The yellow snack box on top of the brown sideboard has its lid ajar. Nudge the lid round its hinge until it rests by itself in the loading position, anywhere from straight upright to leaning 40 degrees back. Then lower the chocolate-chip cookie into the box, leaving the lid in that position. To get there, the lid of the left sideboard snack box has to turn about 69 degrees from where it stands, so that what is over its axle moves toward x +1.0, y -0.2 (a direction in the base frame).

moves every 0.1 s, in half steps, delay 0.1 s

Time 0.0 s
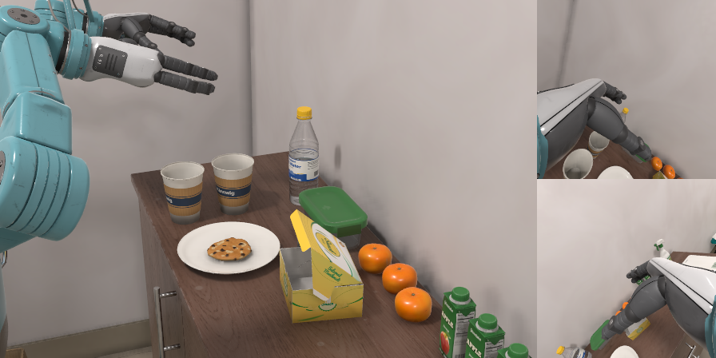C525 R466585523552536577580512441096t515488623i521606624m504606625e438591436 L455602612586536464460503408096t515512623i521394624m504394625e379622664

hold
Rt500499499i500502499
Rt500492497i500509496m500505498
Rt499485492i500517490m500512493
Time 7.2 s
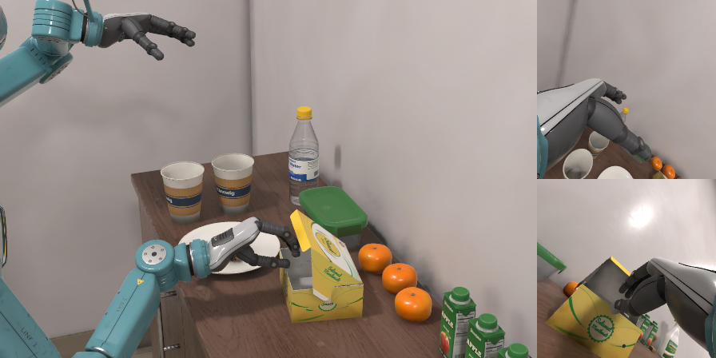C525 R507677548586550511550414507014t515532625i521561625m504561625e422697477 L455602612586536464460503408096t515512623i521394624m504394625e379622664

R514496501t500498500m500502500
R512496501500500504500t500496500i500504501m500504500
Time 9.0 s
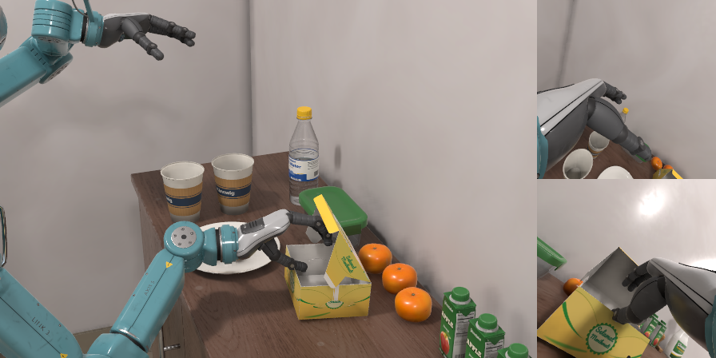C525 R517676549578561510561421508053t515513625i521581626m504581625e430692482 L455602612586536464460503408096t515512623i521394624m504394625e379622664

R508502501500500504500t500497500i500502500m500502500
R506502501498500504500t500491500i500507500m500507500
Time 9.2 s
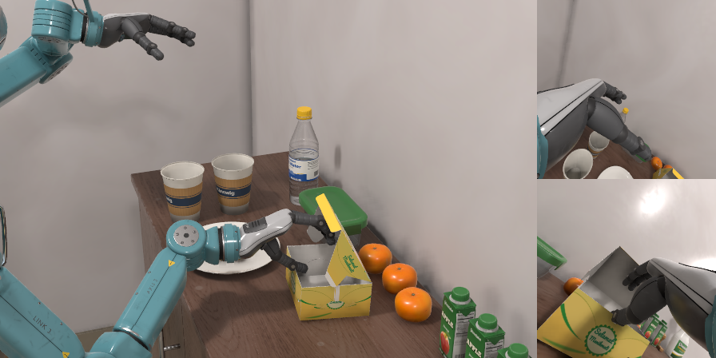C525 R518676549578562510562422508059t515510625i522583626m504584625e431692482 L455602612586536464460503408096t515512623i521394624m504394625e379622664

R506502501498500504500t500495500i500503500m500503500
R506502501500500504500t500490499i500507500m500508500
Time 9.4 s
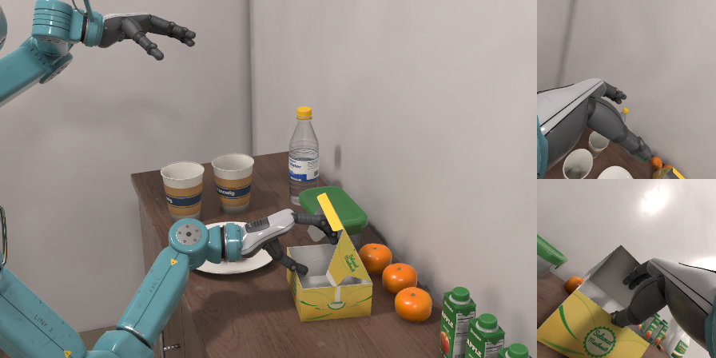C525 R518676550577563510563423509065t515506625i522586626m504586626e432691482 L455602612586536464460503408096t515512623i521394624m504394625e379622664

R506504500500500504500t500496500m500504500
R506506500500500504500t501490499i500509500m500509500
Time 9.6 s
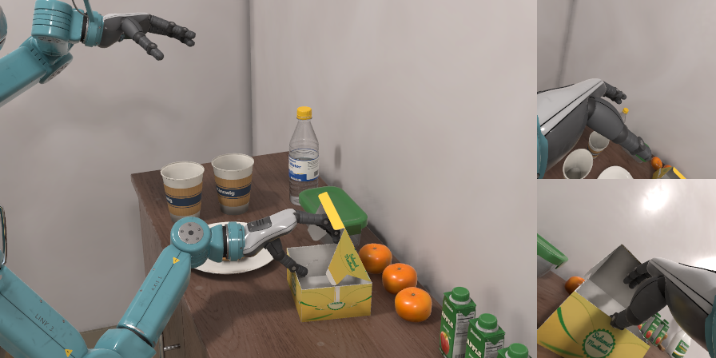C525 R519677550576564510564424509072t515503625i522590626m504590626e432691483 L455602612586536464460503408096t515512623i521394624m504394625e379622664

R506508500500500504500t501493499i500504499m500503499
R506510501498500504500t501487499i500507500m500508500
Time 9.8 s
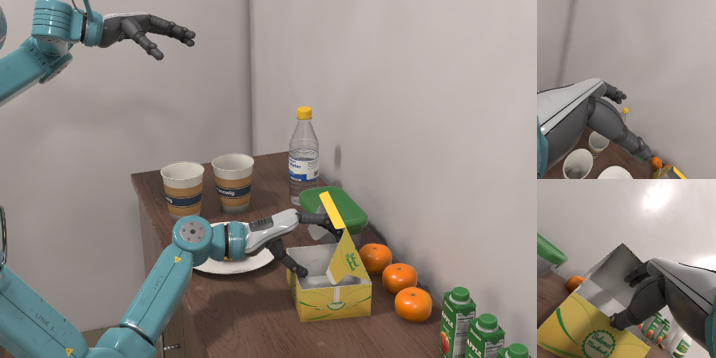C525 R519677550575566510565424508079t515500625i522595626m504594626e433690483 L455602612586536464460503408096t515512623i521394624m504394625e379622664

R506514501t500490499i499503500m500504500
R506516501500500504500t501485496i499505500m500508500
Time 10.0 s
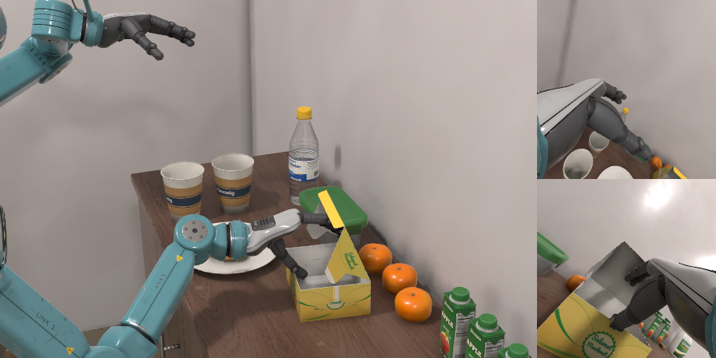C525 R520677550574567510566425509087t515496625i522598626m504597625e433690483 L455602612586536464460503408096t515512623i521394624m504394625e379622664

R508518501500500504500i500504499e507494491
R508512501t501487495i500507498m500508499e509494491
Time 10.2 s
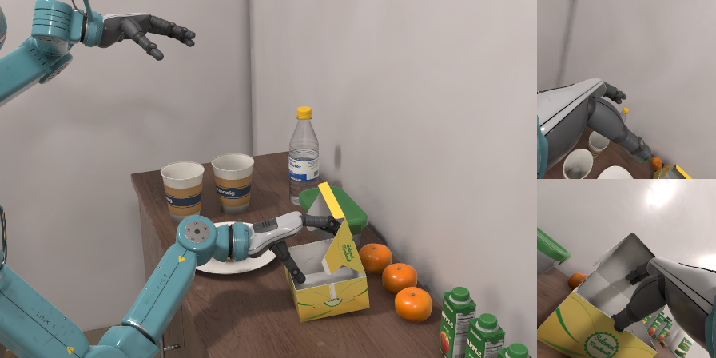C525 R521679550572568510568427509096t515489623i521600626m504601625e433690484 L455602612586536464460503408096t515512623i521394624m504394625e379622664

R508510499498500502500t500490496i500507497
R506512501t500490496i500509497m500506499
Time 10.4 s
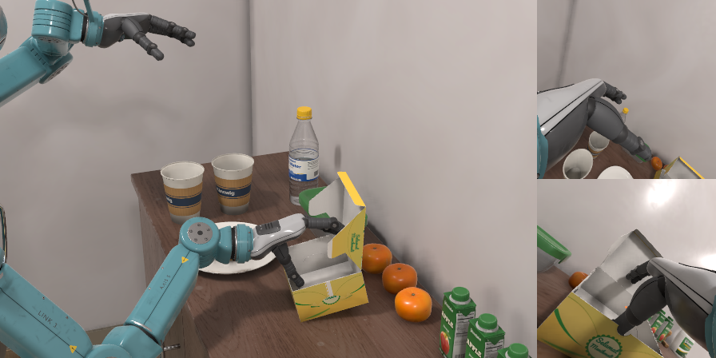C525 R521680550572568509568427509096t516484621i521604624m504605625e435689483 L455602612586536464460503408096t515512623i521394624m504394625e379622664

R506510501500500502500i500505498m500505499
R506510501t502493496i500504498m501507497
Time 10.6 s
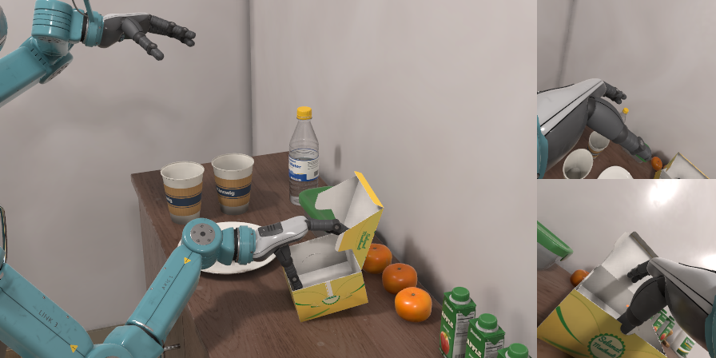C525 R522681550572569509568428509096t516478619i521610622m504608624e435689483 L455602612586536464460503408096t515512623i521394624m504394625e379622664

R506510500500500502500t500498499i500498500m501504498
R504510500t499497496i500506496m501507495
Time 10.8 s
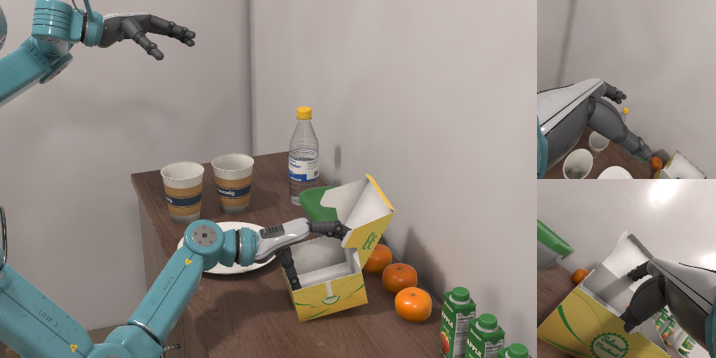C525 R523683550571570509569428509096t517475617i521608623m504612623e435689483 L455602612586536464460503408096t515512623i521394624m504394625e379622664

R504508500500500502500t498507502i500503498m500499500
R504510502500500504500t499502500i500509495m500503498
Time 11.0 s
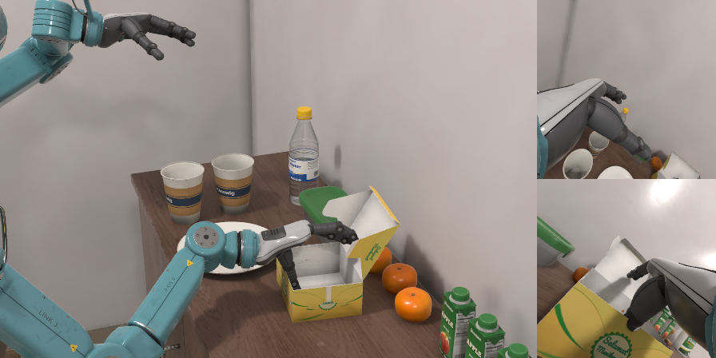C525 R523684550571570509569429509096t516474617i521608623m505615621e435689483 L455602612586536464460503408096t515512623i521394624m504394625e379622664

R504510502i500509495m499503498
R502510500498500504500t498495497i500512492m500507495
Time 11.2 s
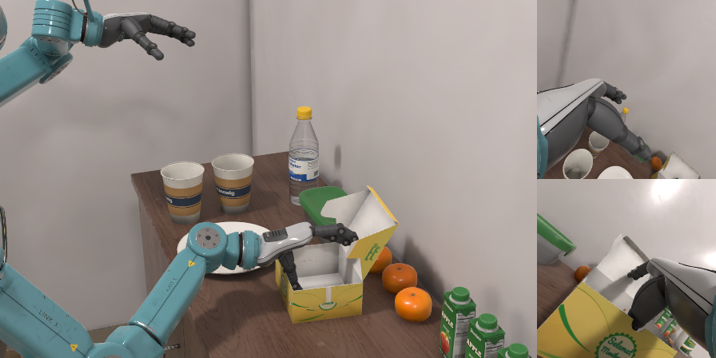C525 R524685550570571509571430509096t515478618i521610622m505615621e435689484 L455602612586536464460503408096t515512623i521394624m504394625e379622664

R502508500499500506500t500498499i500505496m500501499
R502506500499500508500t498496497i500506494m500504497
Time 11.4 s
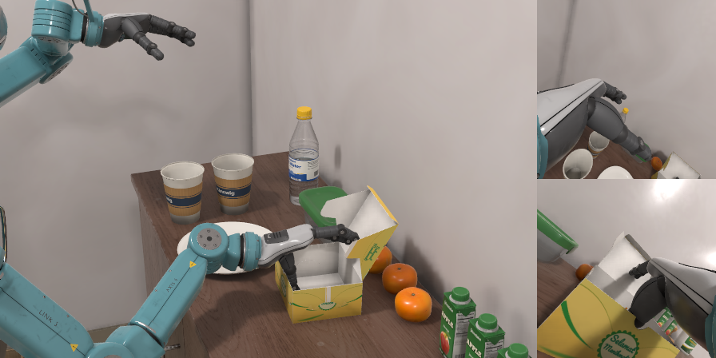C525 R524686550568572509572431510096t514475616i521617619m504619618e435689484 L455602612586536464460503408096t515512623i521394624m504394625e379622664

R500504500499500508500t499500499i500502498m500501500
R502504500499500508500t499494495i500507494m500506495
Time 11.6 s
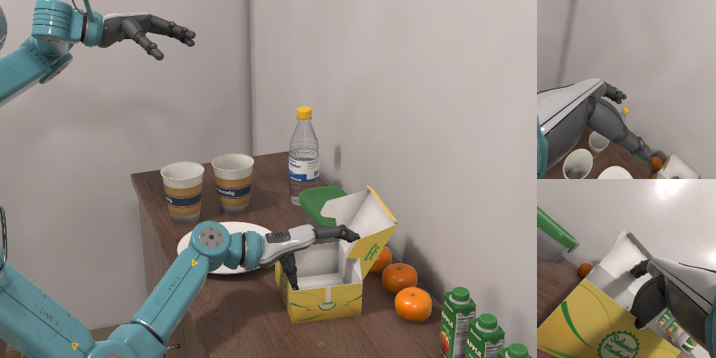C525 R524686550566574509574433510096t514474616i521619616m504620617e436688484 L455602612586536464460503408096t515512623i521394624m504394625e379622664

R504504500499500508500t500496497i500503498m500502498
R506504501501500508500t502493494i500507494m500507494e514490499
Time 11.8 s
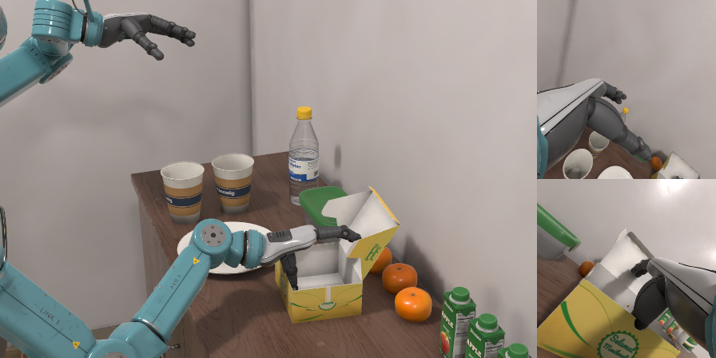C525 R524687550564576508576435510096t513471613i521622614m504622615e436688484 L455602612586536464460503408096t515512623i521394624m504394625e379622664

R508502501500500506500t502494495i500506495m500507495e518486495
R508502499
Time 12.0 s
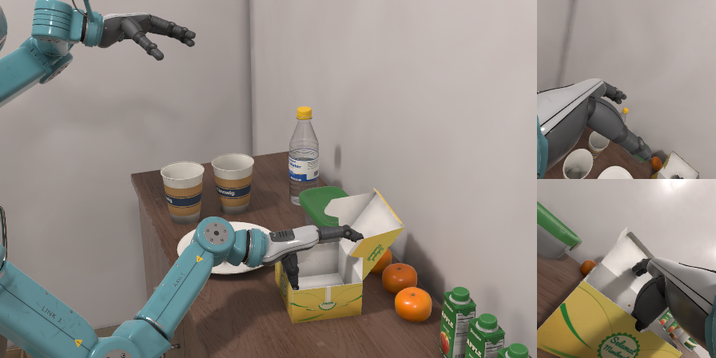C525 R525687550562578508577438510096t514468610i521625611m504625612e437687485 L455602612586536464460503408096t515512623i521394624m504394625e379622664

hold
Rt500499499
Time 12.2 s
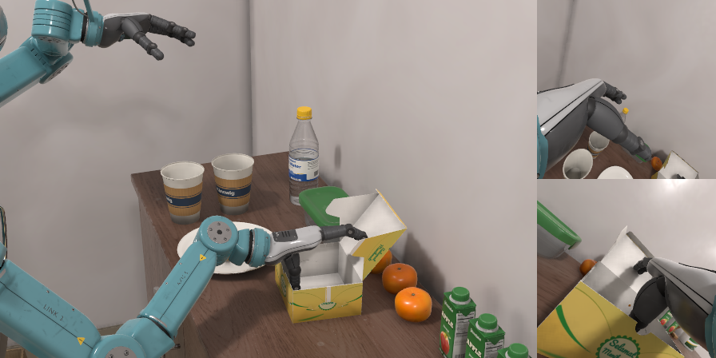C525 R525688550561579508578438510096t515465608i521628608m504629610e439686484 L455602612586536464460503408096t515512623i521394624m504394625e379622664

hold
R500498500t500503502i500498502m500497502
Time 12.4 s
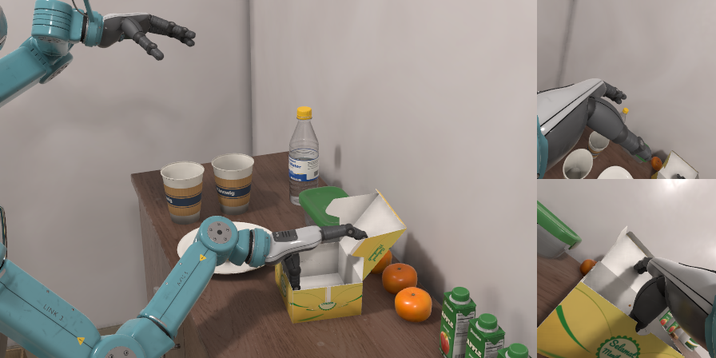C525 R525688550561579508578438510096t515465608i521628608m504630609e439686484 L455602612586536464460503408096t515512623i521394624m504394625e379622664

R496492500500500496500t500504503m500497501
R492486501499500490500t500509506i500494503m500496502
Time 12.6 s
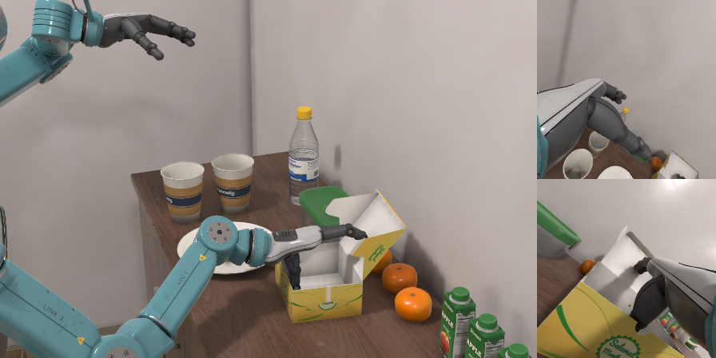C525 R525687550562578508578438510096t515466608i521628609m504628610e439686484 L455602612586536464460503408096t515512623i521394624m504394625e379622664

R492478499t500516509i500489505m500493502
R494470499t500502502i500496504m500496504
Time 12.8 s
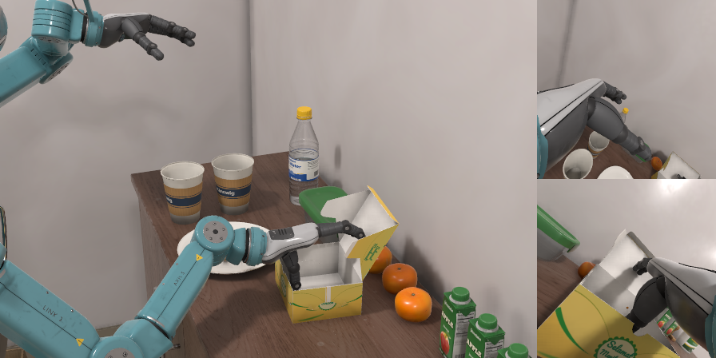C525 R524685550565576508575435510096t515471612i521624611m504626611e438686484 L455602612586536464460503408096t515512623i521394624m504394625e379622664

R496466498500500504500t500498500i500501502
R498464500501500508500t500495498i500501501m500499503
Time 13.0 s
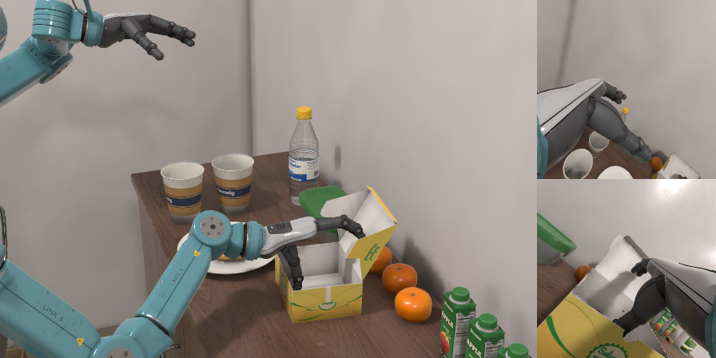C525 R524682550564576508575435510096t515475615i521621614m504623614e439686484 L455602612586536464460503408096t515512623i521394624m504394625e379622664

R498460500499500510500t500499500i500496503m500496504
R494460500497500514500t500502501i500494504m500495503
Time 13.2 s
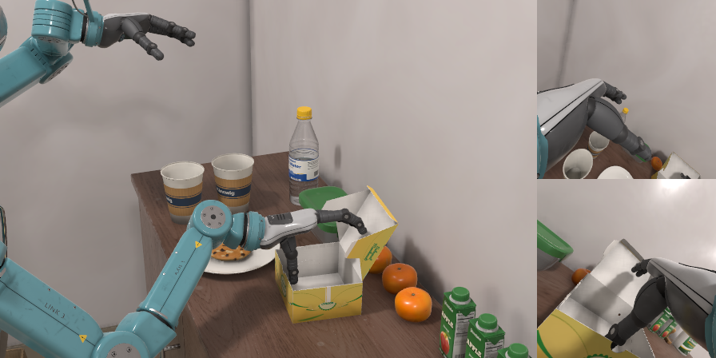C525 R524678550562578508577438510096t515472614i521621614m504622615e440685484 L455602612586536464460503408096t515512623i521394624m504394625e379622664

R486460499499500514500t500504503i500495504m500495504e523476508
R476462498499500514500i500495503m500495503e522476498
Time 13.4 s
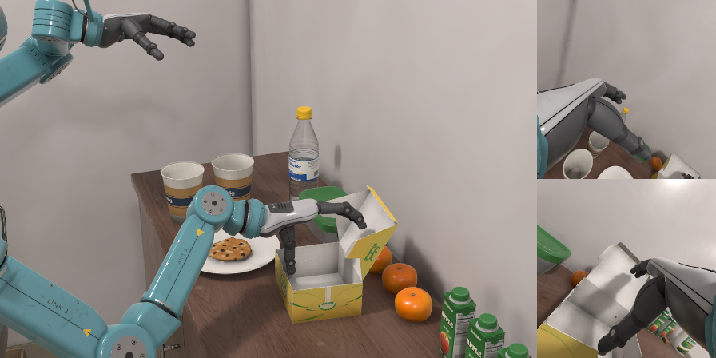C525 R522674550558581507581442511096t515474615i521618617m504619618e442682486 L455602612586536464460503408096t515512623i521394624m504394625e379622664

R457466494497500512500t500503502i500495503m500495503e514486497
R439470493499500510500t500504502i501494503m500493504e502498500
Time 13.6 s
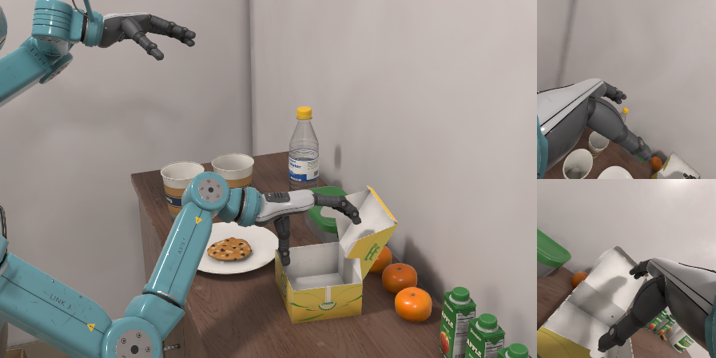C525 R519670550554584507583446511096t515476617i521615619m504616620e445680486 L455602612586536464460503408096t515512623i521394624m504394625e379622664

R433476492499498508500t500509505i501495503m500495503
R433478492499494508500t500510506i500496503m500496503
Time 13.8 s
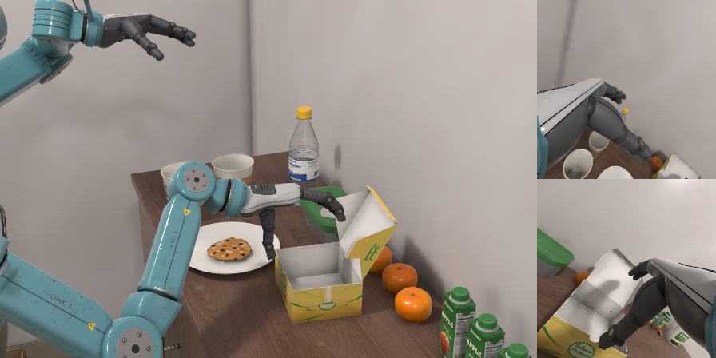C525 R512667549551586507585448512096t515478618i521611621m504612622e445679486 L455602612586536464460503408096t515512623i521394624m504394625e379622664

R423478494499490508500i500496502m500495502
R412476503497488510500t500505501m500497501e501500508
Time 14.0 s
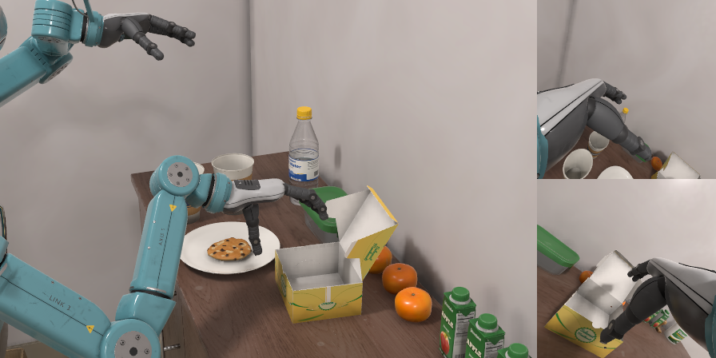C525 R505664548549587508586451514096t515485622i521610623m504610624e444680486 L455602612586536464460503408096t515512623i521394624m504394625e379622664

R419478535495480514500t500511503i500492503m500495502e519476516
R433484568495472516500t500502501i500501500m500501500e538452521
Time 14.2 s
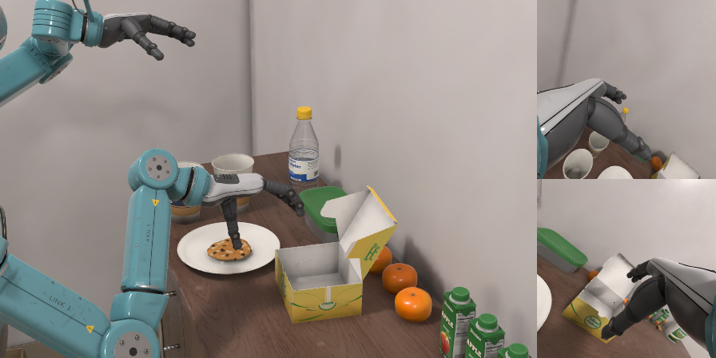C525 R495662549545589509587454520096t515489623i521606624m504607624e444681486 L455602612586536464460503408096t515512623i521394624m504394625e379622664

R453496586493468517500t500505502i500497501m500499500e544442520
R469506587494466519500t500495499i500501500m500501500e542440519
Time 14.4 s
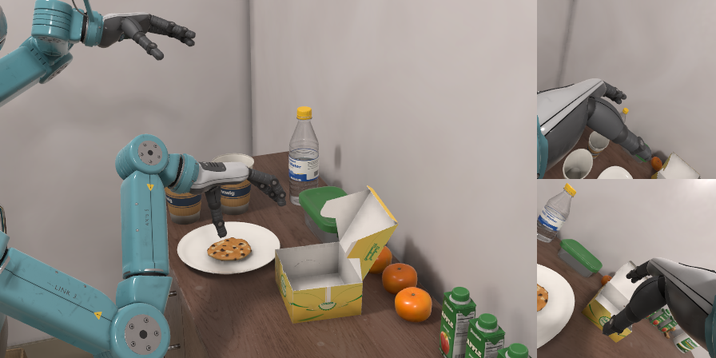C525 R488661557539591512586460530096t515492624i521605624m504606625e448676488 L455602612586536464460503408096t515512623i521394624m504394625e379622664

R479514580494466519500e533444511
R484520570491464517500e527450506
